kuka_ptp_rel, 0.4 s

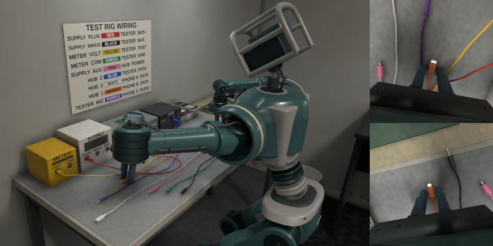R joints 87 69 -91 121 -99 95 -38, 378 -322 14, 0 -17 -99, -100 1 0, 23. L joints 113 68 -121 121 -95 84 -45, 381 333 14, 3 17 -99, 99 -12 1, 27. Torso joints 267. Base. Camera -303 977 611, 53 -76 -38, -81 -58 4

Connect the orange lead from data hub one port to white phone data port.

R: PTP_REL {A1 0.29, A2 -0.06, A3 0.28, A4 -0.02, A5 0.46, A6 0.50, A7 0.47}
R: GRIP(0.3)
L: PTP_REL {A1 0.04, A2 0.05, A3 0.02, A4 0.03, A5 -0.03, A6 0.01, A7 -0.04}
L: GRIP(0.0)
